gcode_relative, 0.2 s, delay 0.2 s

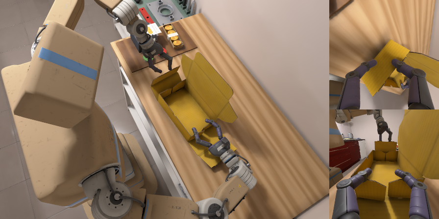R 457 -150 75, -10 99 -8, 99 10 -1, 55, tips 0 -38 146, 0 34 146. L 441 159 114, 35 -42 -84, 72 -46 53, 34, tips 0 26 146, 0 -25 147. Base. Camera 103 -357 936, 26 36 -90, 88 -48 6

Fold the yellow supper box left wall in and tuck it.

T1 G91 G1 X0.0 Y0.0 Z0.0 A0.0 B0.0 C0.0 S52.7
T1 M100 (index) 0.0 1.3 0.6
T2 G91 G1 X8.3 Y-18.8 Z1.3 A8.8 B-8.2 C-6.1 S50.7
T2 M100 (thumb) 0.0 3.4 -0.2
T2 M100 (index) 0.0 -1.7 0.0
